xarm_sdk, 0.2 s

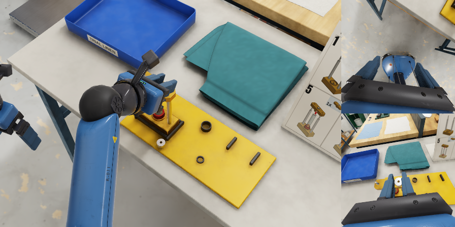R 627 -177 210, 78 -25 -57, -30 -95 0, 22. L 443 121 132, 8 -9 -99, -11 -99 9, 94. Base. Camera 108 -373 912, 53 19 -83, 31 -95 -2
right.set_servo_cartesian([626.7, -177.0, 210.3, 179.8, -55.4, -17.3])
right.set_gripper_position(196)
left.set_servo_cartesian([443.1, 120.6, 131.6, 175.1, -5.0, -5.8])
left.set_gripper_position(850)
base.move(0.0, 0.0, 0.0)

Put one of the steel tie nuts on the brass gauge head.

right.set_servo_cartesian([637.5, -180.6, 209.0, 179.9, -55.4, -17.4])
right.set_gripper_position(90)
left.set_servo_cartesian([443.3, 120.7, 131.4, 175.1, -5.0, -5.8])
base.move(-0.1, 0.0, 0.0)
